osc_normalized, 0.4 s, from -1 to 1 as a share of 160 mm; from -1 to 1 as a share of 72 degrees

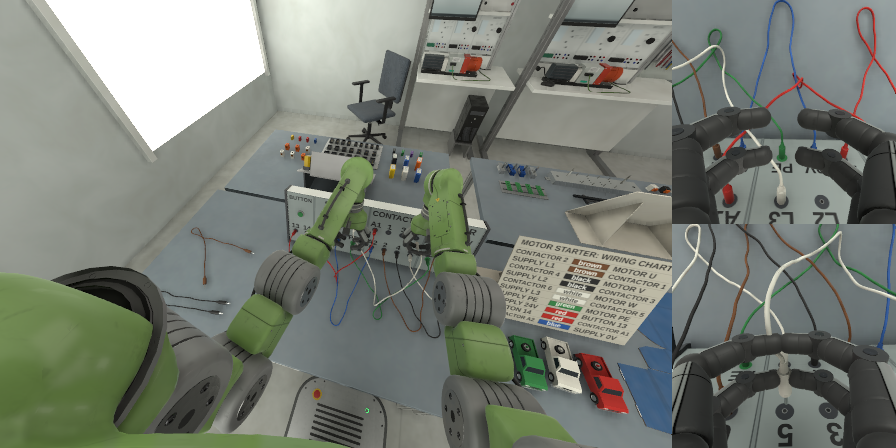R 570 -140 1027, -22 0 -98, 1 100 0, 0, tips 18 -7 129, 18 4 129, -18 11 132, -18 -11 132. L 518 85 1060, -19 0 -98, 1 100 0, 20, tips 18 18 131, 18 -18 131, -18 -17 131, -18 18 130. Base. Head 14 50. Camera 109 20 1662, 62 16 -77, 25 -97 0

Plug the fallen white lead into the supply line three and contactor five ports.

[0.006, -0.004, -0.002, 0.000, 0.000, 0.000, 0.99, 0.000, 0.000, 0.000, 0.000, 0.000, 0.000, 0.000, 0.000, 0.000, 0.000, 0.000, 0.000, 0.001, 0.002, 0.002, 0.000, 0.000, 0.000, 0.69, 0.000, 0.000, 0.000, 0.000, 0.000, 0.000, 0.000, 0.000, 0.000, 0.000, 0.000, 0.000, 0.000, 0.000, 0.000, 0.000, 0.000]
